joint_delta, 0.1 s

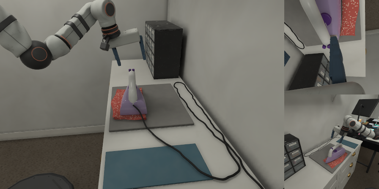R joints 22 18 99 15 -107 -43, 480 -314 218, 24 -5 -97, -67 71 -21, 96. Torso joints 910. Camera -26 -838 459, 68 55 -48, 62 -78 -1

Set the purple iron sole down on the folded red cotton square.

done
